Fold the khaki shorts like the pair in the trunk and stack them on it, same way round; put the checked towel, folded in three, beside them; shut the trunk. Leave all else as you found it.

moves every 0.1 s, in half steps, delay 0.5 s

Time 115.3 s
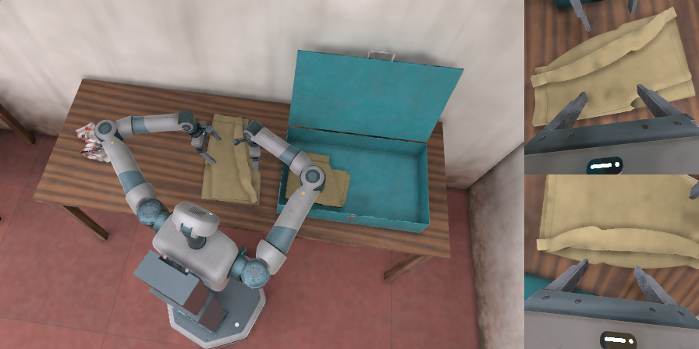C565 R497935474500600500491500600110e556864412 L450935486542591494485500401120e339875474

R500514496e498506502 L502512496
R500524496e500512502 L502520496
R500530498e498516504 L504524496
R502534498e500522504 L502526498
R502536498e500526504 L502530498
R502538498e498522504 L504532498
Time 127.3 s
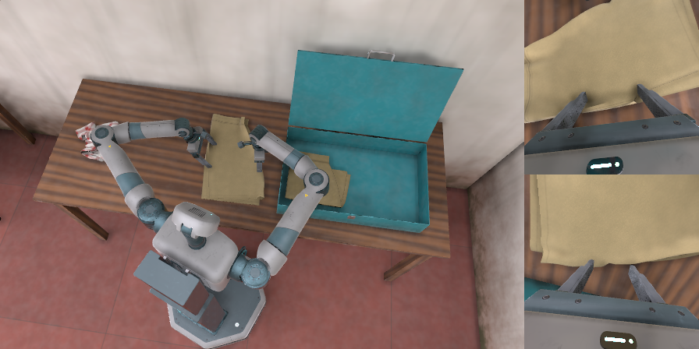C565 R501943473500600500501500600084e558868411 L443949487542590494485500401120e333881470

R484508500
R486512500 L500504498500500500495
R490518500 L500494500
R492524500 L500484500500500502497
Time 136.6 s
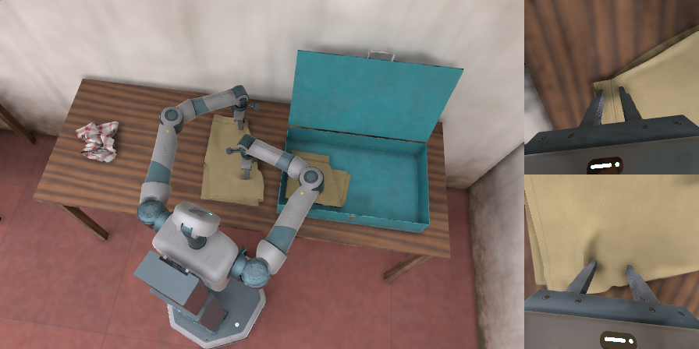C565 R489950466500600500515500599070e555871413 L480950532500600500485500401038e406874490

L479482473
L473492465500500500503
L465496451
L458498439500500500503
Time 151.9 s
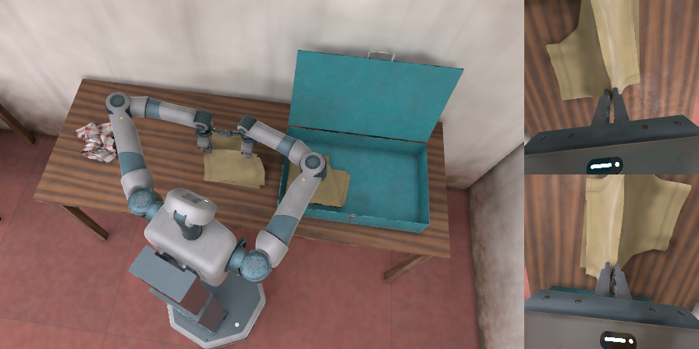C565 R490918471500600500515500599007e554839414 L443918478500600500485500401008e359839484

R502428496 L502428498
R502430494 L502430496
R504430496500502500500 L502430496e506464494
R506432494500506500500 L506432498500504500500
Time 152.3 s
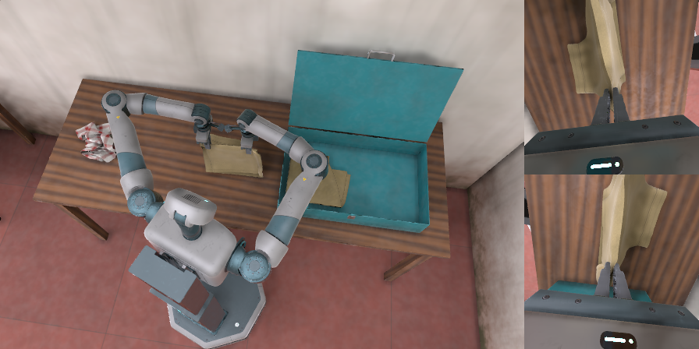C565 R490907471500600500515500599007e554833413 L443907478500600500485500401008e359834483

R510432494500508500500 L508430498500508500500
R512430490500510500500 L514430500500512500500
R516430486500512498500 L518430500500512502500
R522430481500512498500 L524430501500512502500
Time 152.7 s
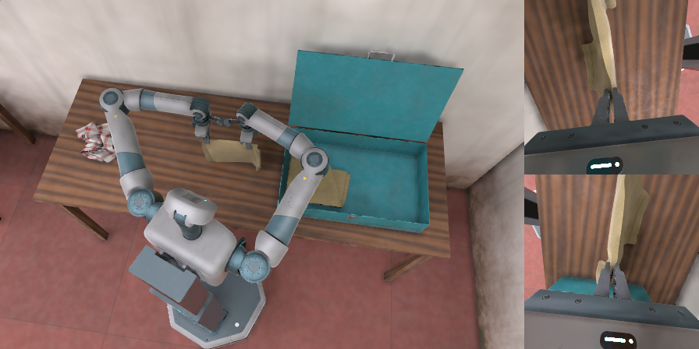C565 R491895471500600500515500599007e553826412 L444895478500600500485500401008e359829482

R523432479500512500500e507460480 L528432501500512502500
R527434479498512500500 L532434503500512500500
R527438477498514500500 L532438503500512500500
R527442477500514500500 L534442503502512500500e538468499
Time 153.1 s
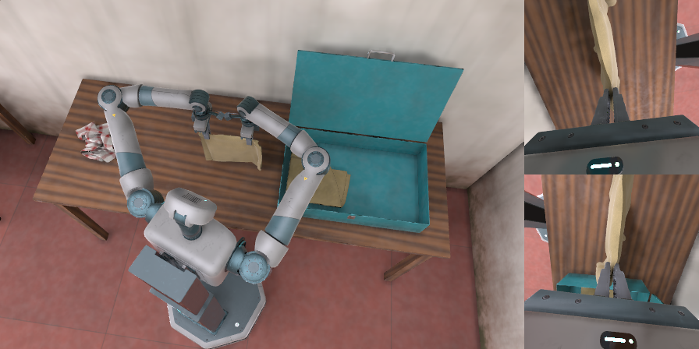C565 R492884470500600501520500598007e554820410 L445884478501600500480500402008e361823481

R527448477500514500500 L534448501502514500500e538470499
R527452479500512500500 L534452501502514500500
R527456479500514500500 L534456501500514500500
R527458479500514500500 L536458501500514500500
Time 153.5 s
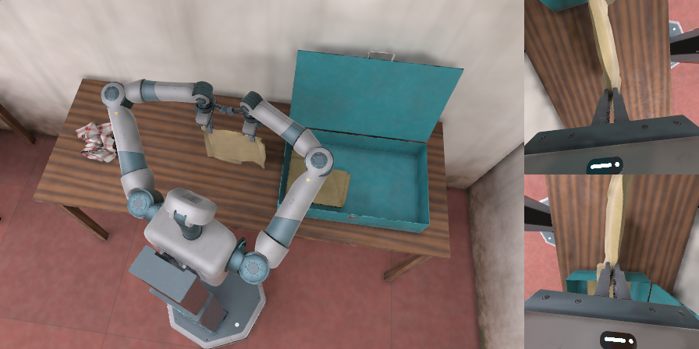C565 R496874467500600500526500596007e556814406 L450874479500600499474499404008e366818481

R527460479500514500500 L536460501500514500500
R529462477500514500500 L538462501502516500500
R531464477498516498500 L540464499502516500500
R531468477498516498500 L542466499502516500500
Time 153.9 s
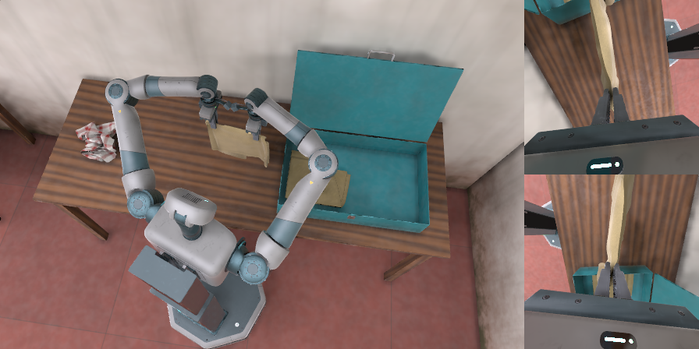C565 R501866464500600500534500594007e558809402 L456866480500600500467500406008e372813481

R531470477500516498500e515482476 L544470499500514500500
R533474477500514500500e519486473 L544474499500514500500
R533476477500514500500 L544478499500514500500
R524484481 L532484497
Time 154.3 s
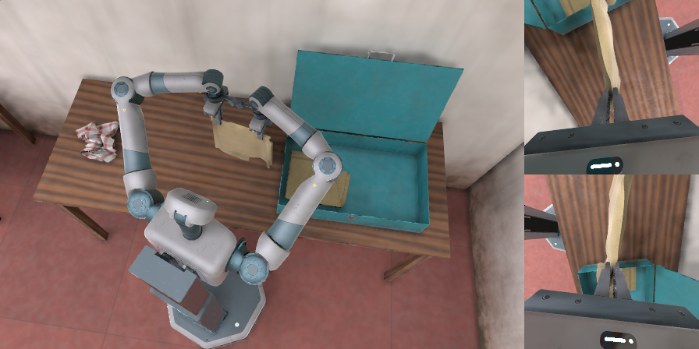C565 R505860461500600500541500591007e561806398 L462860481500600500459500409008e379810481

R514490488
R504496494
R500498498500502500500
L498496498
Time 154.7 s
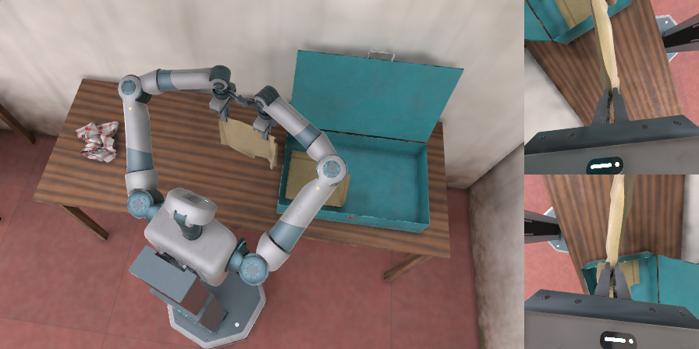C565 R511856458500600500549500587007e564803393 L469856481500600500452500412008e387808481

hold
hold
hold
L500498496500502500500
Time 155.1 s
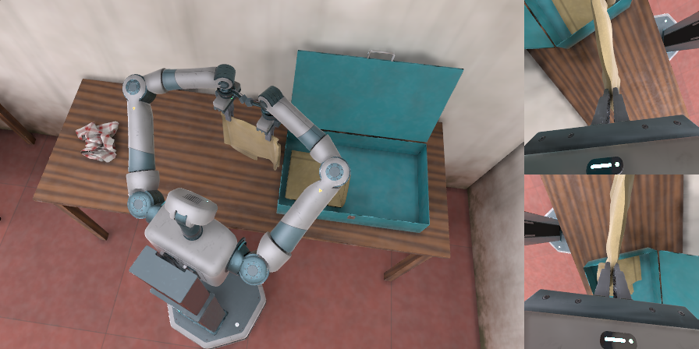C565 R512855457500600500551500586007e565803392 L471855481500600500450500413008e389808481

hold
hold
hold
hold
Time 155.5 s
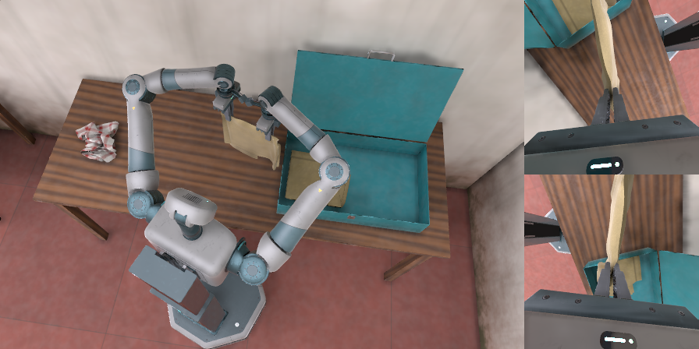C565 R512855457500600500551500586007e565803392 L471855481500600500450500413008e389807481

R500496496
hold
hold
hold
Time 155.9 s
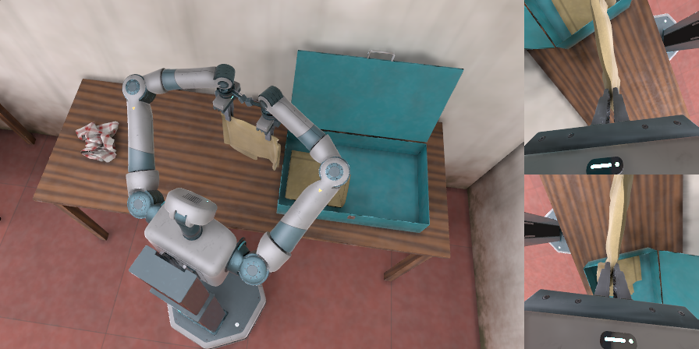C565 R512855457500600500551500586007e565803392 L471855481500600500449500414008e389808481

hold
hold
hold
hold
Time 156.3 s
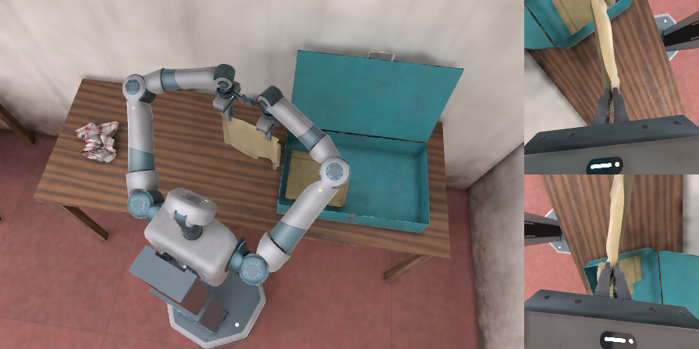C565 R512855457500600500551500586007e565803392 L471855481500600500449500414008e389808481

hold
hold
hold
hold
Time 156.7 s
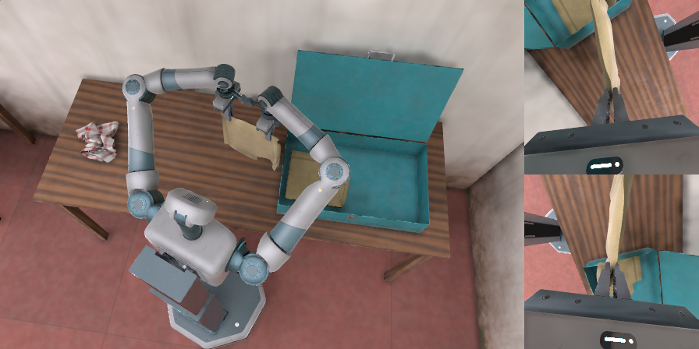C565 R512855457500600500551500586007e565803392 L471855481500600500449500414008e389808481

hold
hold
hold
hold
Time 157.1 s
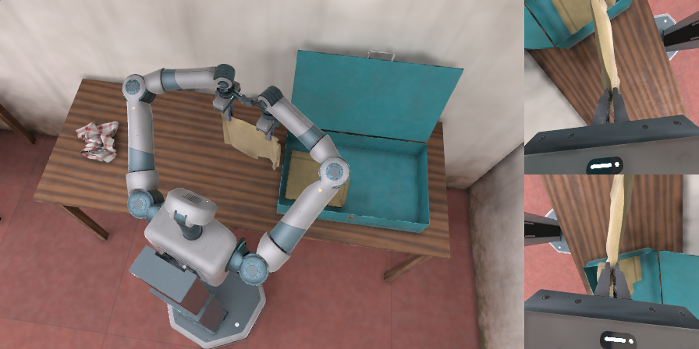C565 R512855457500600500551500586007e565803392 L471855481500600500449500414008e389808481

B500498501
B501492503
B501483507
B502474512
B502465516
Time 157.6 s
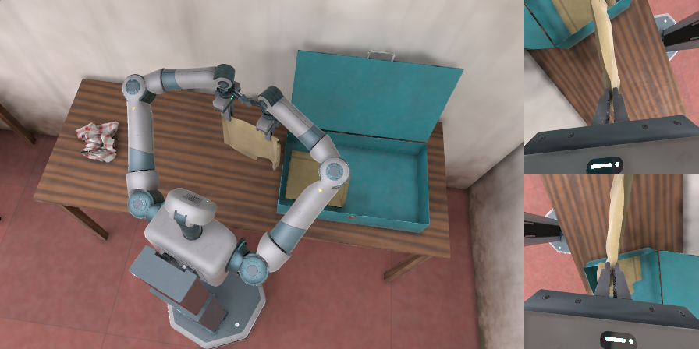C565 R512855457500600500551500586007e565803392 L471855481500600500449500414008e389808481

B503457519
B504450522
B505444525
B506439528
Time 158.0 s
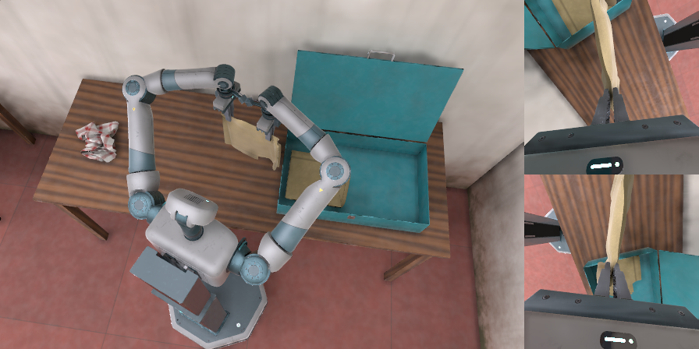C565 R514855457500600500550500587007e570803392 L473855480501600499451500413008e392808477

B506434530
B507430532
B507428533
B507427533
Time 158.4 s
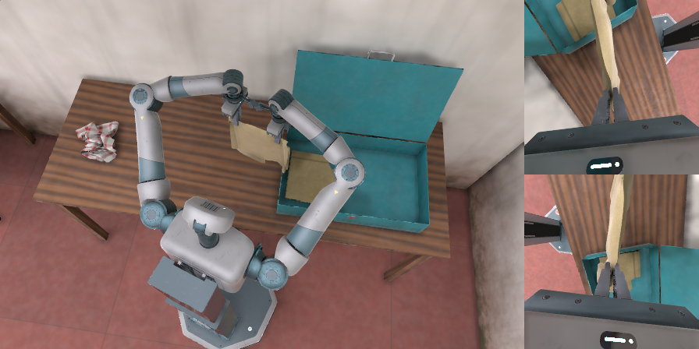C565 R524855452500600500545500589007e584803391 L482855473500600500456500410008e401808466

B506427533
B506427532
B507430531
B507433530
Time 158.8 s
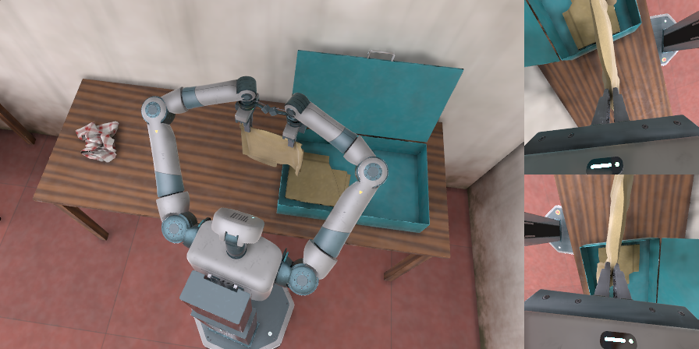C565 R539855448500600500537500593007e605803393 L495855466500600500464500407008e416808450

B506438529
B504443526
B504450523
B503457519
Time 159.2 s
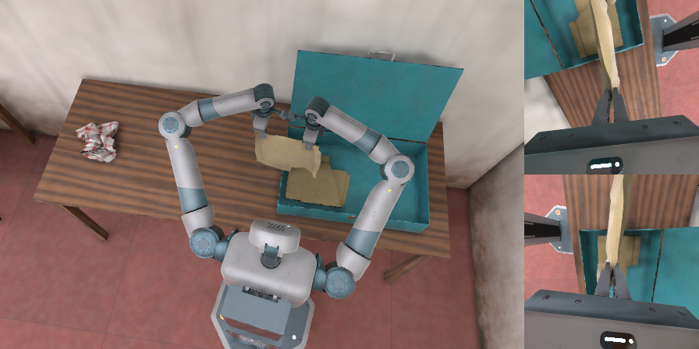C565 R556855445500600500528500596007e626803396 L511855458500600500472500404008e433808435

L496496498 B503465516
B502473512
B502482508
B500491504
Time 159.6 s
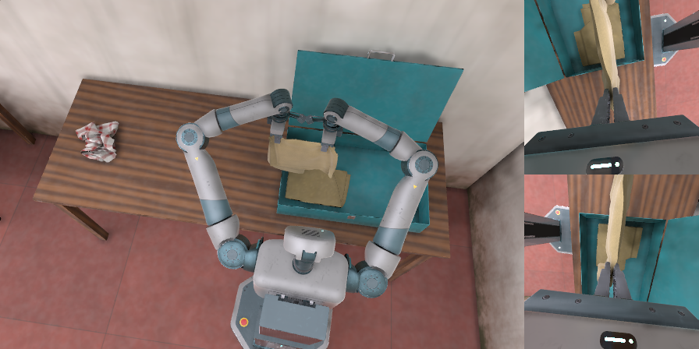C565 R571855444500600500520500598007e643803400 L524855453500600500480500402008e447808425

hold
hold
hold
hold
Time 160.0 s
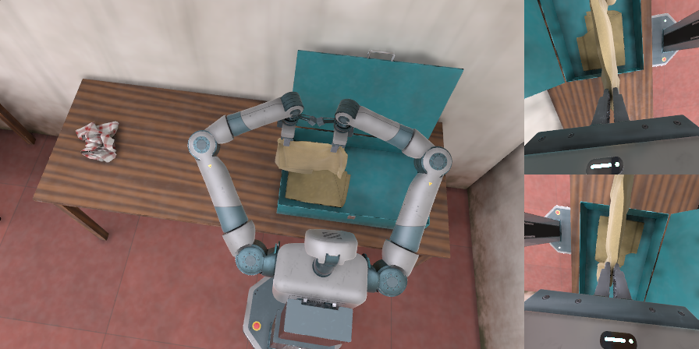C565 R579855443500600500516500599007e652803402 L532855451500600500484500401008e455808420

hold
hold
hold
hold
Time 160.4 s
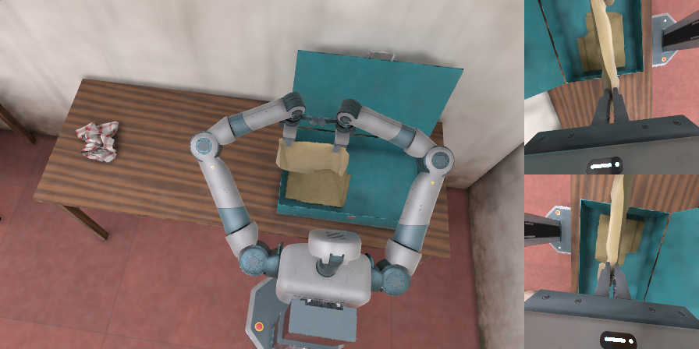C565 R579855443500600500516500599007e652803402 L532855450500600500485500401008e455808419

hold
hold
hold
hold
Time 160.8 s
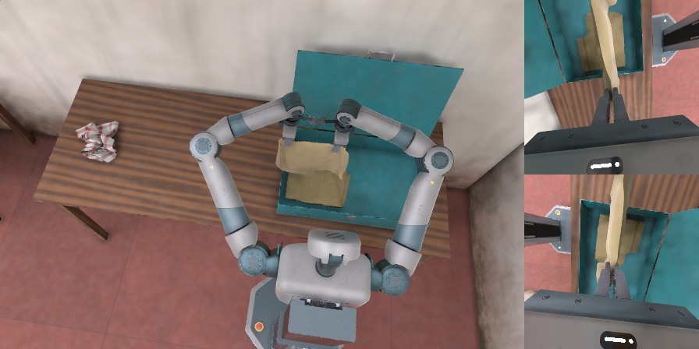C565 R579855443500600500516500599007e652803402 L532855451500600500485500401008e455808419

hold
hold
hold
hold
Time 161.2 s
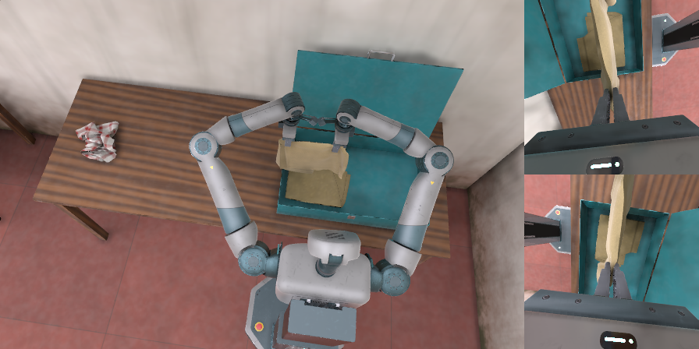C565 R579855443500600500516500599007e652803402 L532855450500600500485500401008e455808419

hold
hold
hold
hold
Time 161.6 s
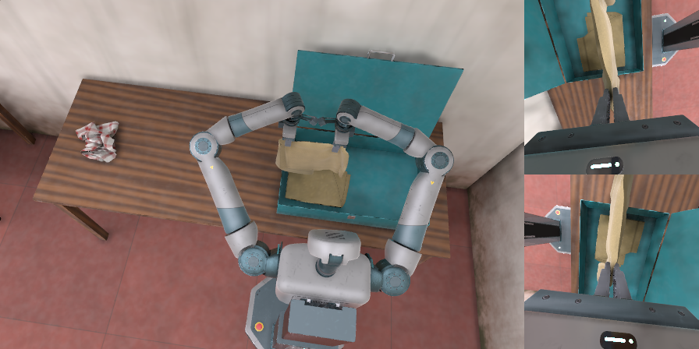C565 R579855443500600500516500599007e652803402 L532855450500600500485500401008e455808419

hold
hold
hold
hold
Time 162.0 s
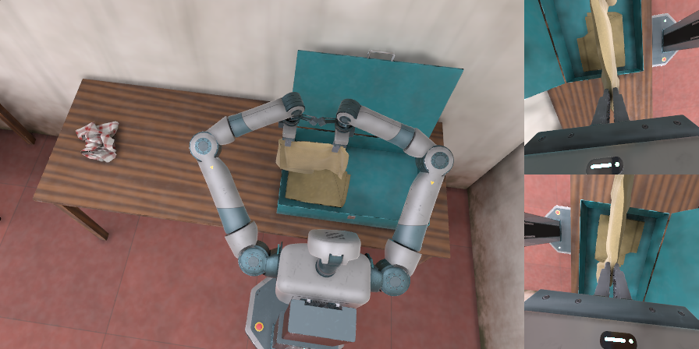C565 R579855443500600500516500599007e652803402 L532855450500600500485500401008e455808419

hold
hold
hold
hold
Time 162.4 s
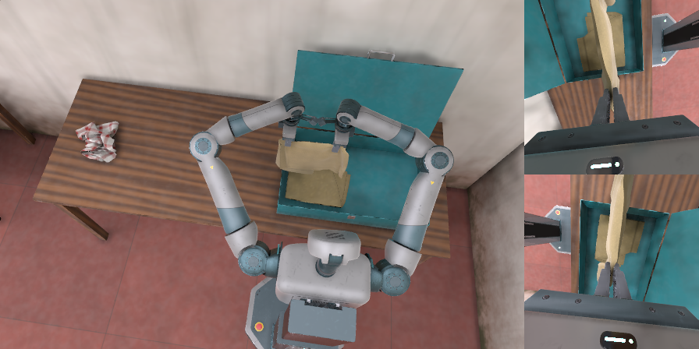C565 R579855443500600500516500599007e652803402 L532855450500600500485500401008e455808419

hold
hold
R516498514502500500500 L516498516502500500500
R531498531504500500500 L531498533504500500500
R543500547506500500500 L543500547506500500500
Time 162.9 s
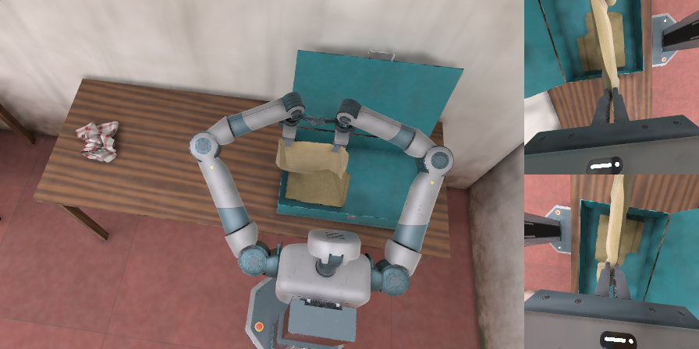C565 R579855443500600500516500599007e652803402 L532855450500600500485500401008e455808419

R547500551506500498500 L547500553508500500500
R547500551506500498500 L545500551
R543500547508500498500 L541500549508500500500
R539502545 L539500545508500498500
R537502543508500498500e506508502 L537502545508500498500e544500513
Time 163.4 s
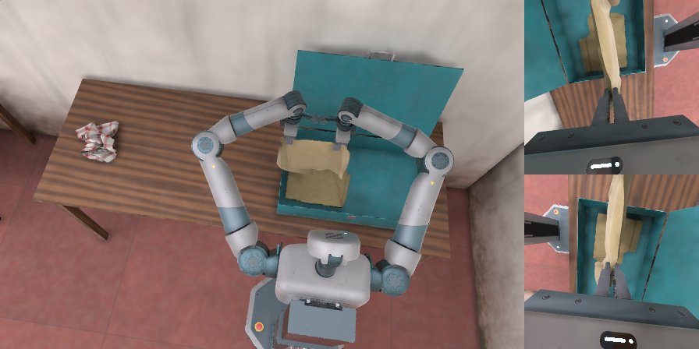C565 R582855447500600501516499599007e653804402 L535855455500600501484501401008e459808421

R535504543508500498500e504506502 L535502545508500498500
R533504541508500498500 L531504545508500500500
R531504541508502500500 L529504541508500500500
R527504539506502500500 L525506539508500500500
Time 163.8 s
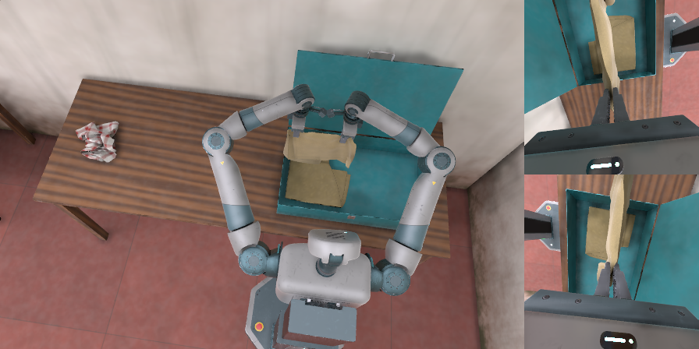C565 R589855456501600505516495599007e656806403 L542856464501600504484504401008e467808425

R523504537506502500500 L521506537508500500500
R519506536508500498500 L517504538508500500500
R515508534508500498500 L515506536508500498500
R513510534510500498500 L513508534510500498500
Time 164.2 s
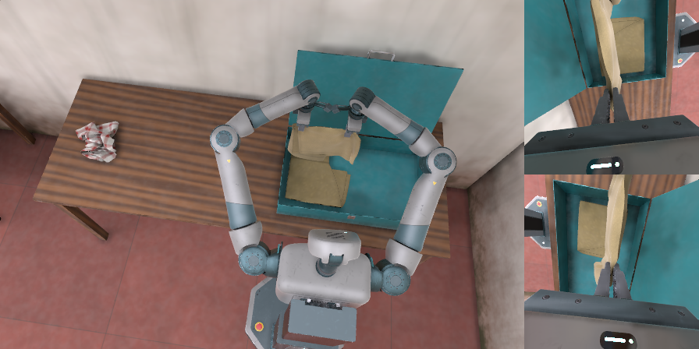C565 R595857463501600508516492598007e657807403 L548856471501600508484508402008e474808426

R513514532510500498500 L511514534510500498500
R511520532510500498500 L511520532512500498500
R511524530510500498500 L509526532510500498500
R511528530512500498500e500514506 L509528530512500498500
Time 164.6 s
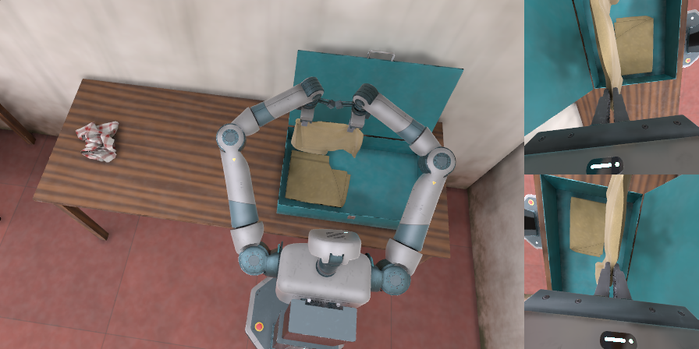C565 R598858470502599512517488598007e657809404 L551858478502599512483512402008e478809428

R511532530512500498500 L509532530510500498500
R511536528512500498500 L509536528512500500500e506520508
R509540526510500498500 L509540526510500500500e506522508
R509544526510500498500 L507542526510500498500e502522508
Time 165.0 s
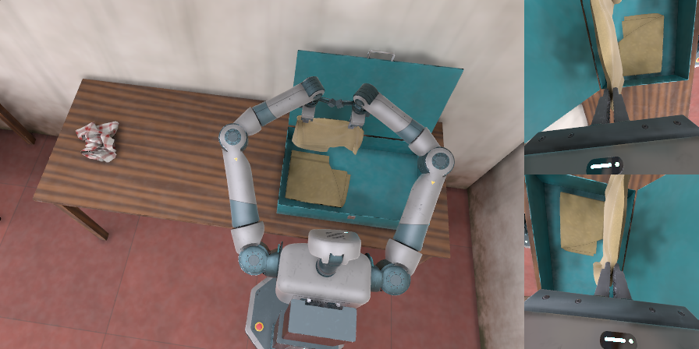C565 R600861476503599517517483597007e657811405 L553861484503599517484517403008e479812429

R507546524510500498500 L507546524510500498500
R507546522510500498500 L505548524510500498500
R505548520510500498500 L505550520512500498500
R504548518510500498500 L502548518510500498500
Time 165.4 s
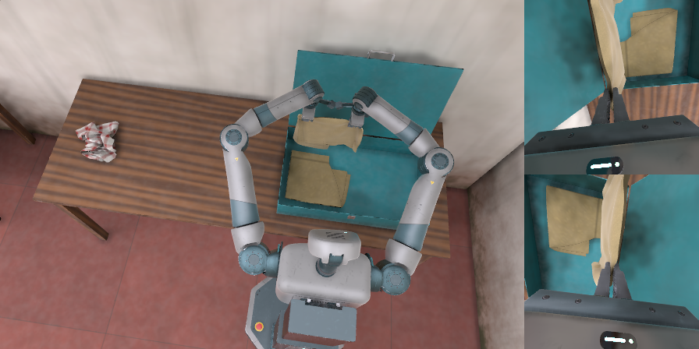C565 R601867481504597522517477596007e658814405 L554867489503597522484523404008e480815430

R502534512 L502532510
L500516504504500500500
hold
hold
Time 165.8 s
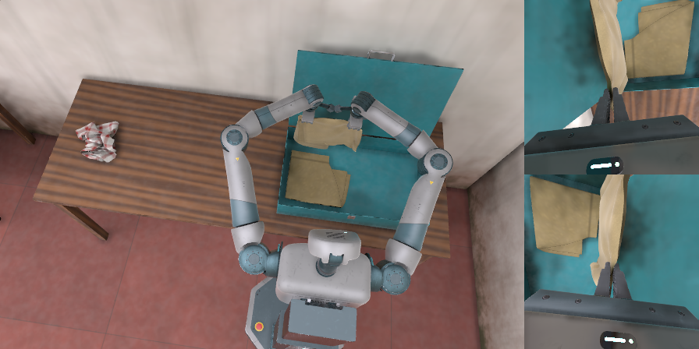C565 R602876485505596527516472595007e659818406 L555876494505596527484528405008e479819432

hold
hold
hold
hold
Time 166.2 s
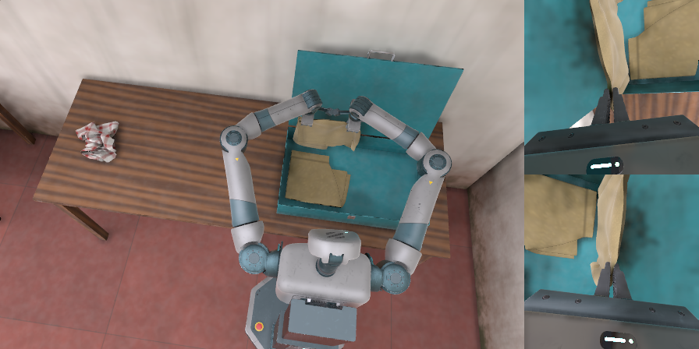C565 R603880487505595530516470594007e660821407 L556880495505595530484530406008e478822432

hold
hold
hold
hold
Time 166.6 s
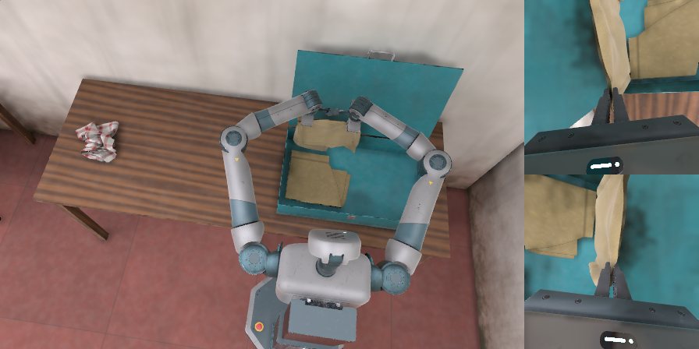C565 R603880487505595530516470594007e660821407 L556880495505595530484531406008e478822432

hold
hold
hold
hold
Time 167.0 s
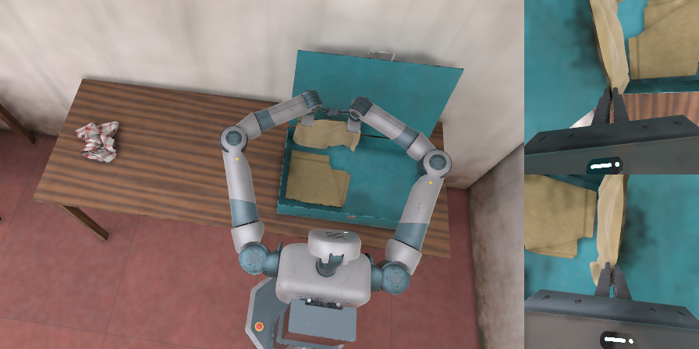C565 R603880487505595530516470594007e660821407 L556880495505595530484531406008e478822432

hold
hold
hold
hold
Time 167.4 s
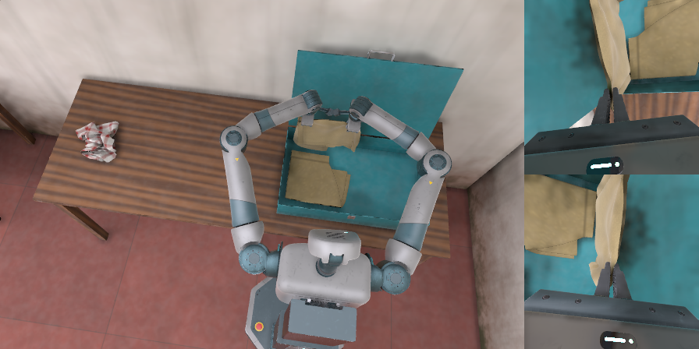C565 R603880487505595530516470594007e660821407 L556880495505595530484531406008e478822432

hold
hold
R500506494504500500500 L498506494504500500500
R500516490506500500500 L498516490506500498500
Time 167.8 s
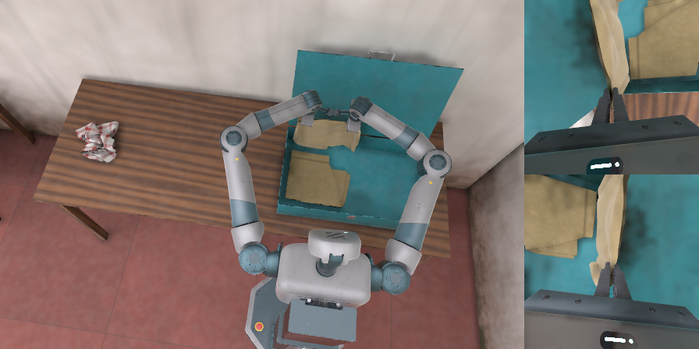C565 R603880487505595530516470594007e660821407 L556880495505595530484531406008e478822432

R500524486508500498500 L498524486508500498500
R498526484508500498500 L498526486508500498500
R497528480508500498500 L498528482508500500500
R497530478508500498500e516512496 L495530480508500500500
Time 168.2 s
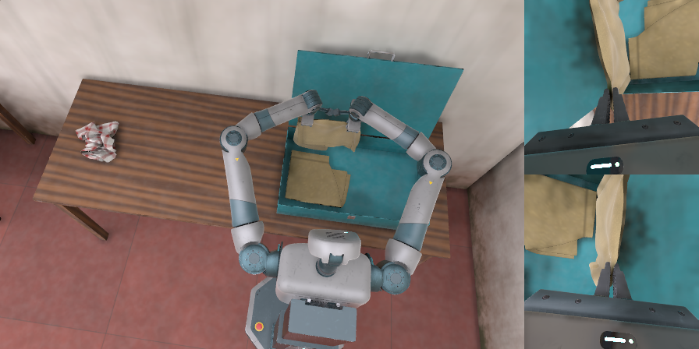C565 R603880487505595530516469594007e660821407 L556880495505595530484531406008e478822432

R497530476508500500500e518510494 L495530476508500498500
R497530476508500500500 L495530476510500498500
R495530472508500498500 L495530472510500498500e482512498
R495530470508500498500 L495530470e484510498
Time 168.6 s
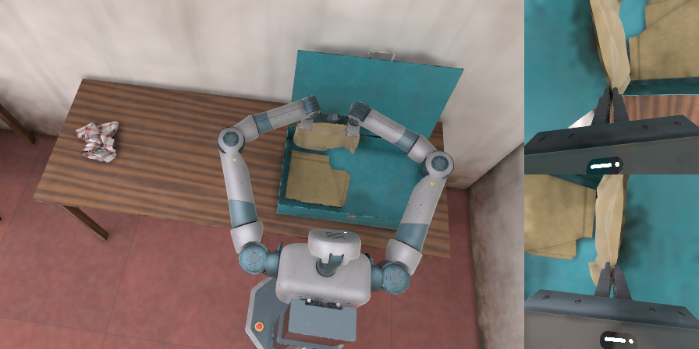C565 R602885485506594534516465592007e663823406 L555885493506594534484535408008e475824432

R495532466508500498500 L495530468508500500500
R495532464508500498500 L495532464508500498500
R495532462508500498500 L493532462508500498500
R493532460510500498500 L493532460508500498500
